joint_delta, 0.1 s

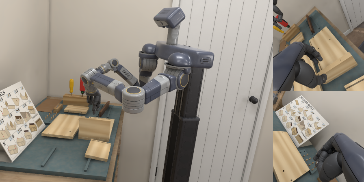R joints 98 38 -67 121 68 -69 -20, 442 -308 256, 39 14 -91, 85 31 42, 0, tips 21 44 80, 18 48 125, 6 44 75, -10 40 66, -22 39 60. L joints 28 78 -83 86 107 -74 -56, 428 3 200, 0 0 -100, 34 94 0, 34, tips 15 -22 125, 23 -72 126, 6 -72 125, -10 -40 66, -21 -39 59. Torso joints 683. Base. Camera 639 1345 678, -30 -92 -25, -95 28 10

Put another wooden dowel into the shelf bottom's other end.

R501499500500501500498500t500500501i499501500m500500500r500500500l500499501 L499500500500499500501501t500500500i500500500m500499500r500500500l501500499 B500500461
